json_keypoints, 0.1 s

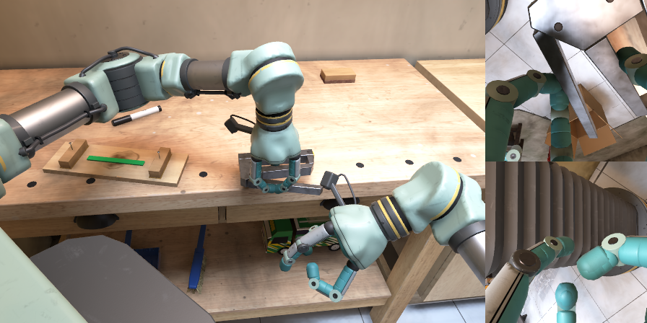R 383 -95 52, -58 58 -57, 40 -41 -82, 10, tips 0 0 147, 17 9 109, -17 10 108. L 520 22 52, 9 -7 -99, 80 60 3, 35, tips 0 56 146, 8 -8 144, -1 -9 145. Camera 84 -230 527, 60 47 -64, 63 -78 2
{"right": {"points": [452.1, -165.4, 120.9, 377.0, -89.2, 64.5, 389.0, -101.4, 40.1], "thumb": [0.0, 0.2, 146.9], "index": [16.7, 9.4, 108.6], "middle": [-16.5, 9.9, 108.3]}, "left": {"points": [508.8, 30.2, 170.8, 541.7, 38.9, 52.5, 498.2, 5.9, 50.6], "thumb": [0.0, 56.0, 146.1], "index": [8.3, -7.6, 143.6], "middle": [-1.2, -8.5, 145.2]}}

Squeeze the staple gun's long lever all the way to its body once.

{"right": {"points": [452.0, -165.2, 121.0, 376.9, -89.1, 64.5, 388.7, -101.2, 40.2], "thumb": [0.0, 0.0, 147.0], "index": [16.9, 9.5, 108.5], "middle": [-16.6, 10.0, 108.2]}, "left": {"points": [452.1, 53.9, 171.7, 483.5, 63.3, 53.2, 441.2, 30.4, 51.5], "thumb": [0.0, 14.4, 136.4], "index": [-22.3, 12.5, 114.7], "middle": [29.6, 17.2, 109.1]}}
